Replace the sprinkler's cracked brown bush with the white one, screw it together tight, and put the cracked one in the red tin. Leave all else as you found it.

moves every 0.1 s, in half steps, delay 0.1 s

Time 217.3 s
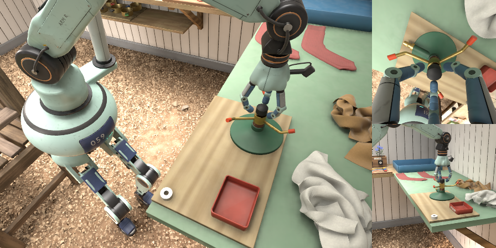C548 R543617366500600501442500419044t500470646i526515646m474515646e462524379

R500500500498618501500t500505500i495497500m505497500
R500500500498598501500t500501500i498499500m502499500
R500500500500580500500t500507498i490494496m510494496
R500500500500546500500t500504500i496498500m504498500
R500500500500514500500t500503501
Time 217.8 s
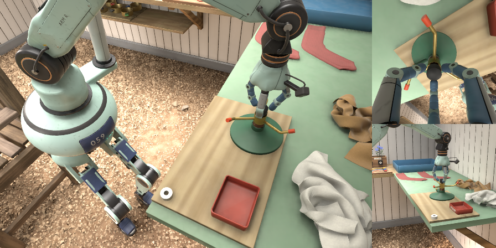C548 R543617366500600500400500496032t500475645i520512645m480512645e462524379

R500500500t500502502i504502502m496502502
Rt500502500i500500501m499500500
R500500500500494500500t500506498i492495497m508495497
R500500500500470500500t500510496i485491494m515492494
R500500500500438500500t500513494i482490491m517490492
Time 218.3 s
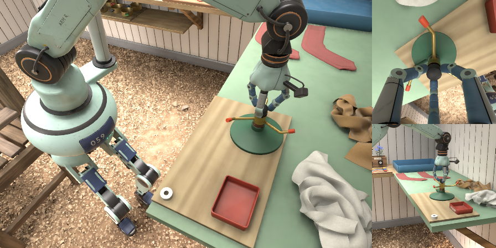C548 R543617366500600500400500494028t500478646i519511646m481511646e462524379

R500500500500410500500t500513494i484490491
R500498500500392500500i484490491m517492492
R500498500500382500500t500514494i483489491m518492491
R500498500500382500500t500516492i481487489m521490489
R498498501500382500500t500517491i480486487m523489487
